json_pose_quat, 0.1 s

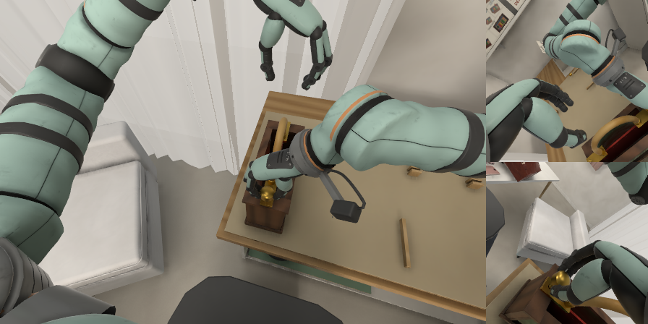R 325 45 184, -1 0 -100, 1 100 0, 18, tips 13 23 105, 20 53 105, 6 54 105. L 429 45 350, 0 0 -100, 1 100 0, 40, tips 12 -13 104, 20 -65 105, 5 -66 105. Base. Head 16 47. Camera 144 23 539, 54 19 -82, 28 -96 -4
{"right": {"position": [0.325, 0.045, 0.184], "rotation": [0.003, -0.003, -1.000, 0.000], "gripper": 0.018, "thumb": [0.013, 0.023, 0.105], "index": [0.020, 0.053, 0.105], "middle": [0.006, 0.054, 0.105]}, "left": {"position": [0.429, 0.045, 0.350], "rotation": [0.001, -0.004, -1.000, 0.000], "gripper": 0.040, "thumb": [0.012, -0.013, 0.104], "index": [0.020, -0.065, 0.105], "middle": [0.005, -0.066, 0.105]}, "base": [0.000, 0.000, 0.000], "head": [0.287, 0.819]}

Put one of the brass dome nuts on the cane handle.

{"right": {"position": [0.326, 0.045, 0.183], "gripper": 0.004, "thumb": [0.014, 0.034, 0.102], "index": [0.019, 0.049, 0.104], "middle": [0.005, 0.049, 0.103]}}
